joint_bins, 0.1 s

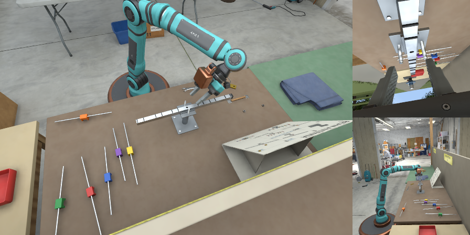R joints -26 9 87 -43 103 113, 689 138 195, 1 -74 -68, 100 1 0, 46. Camera 1066 -164 788, -46 25 -85, 44 90 3

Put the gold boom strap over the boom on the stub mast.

124 125 132 127 120 120 107
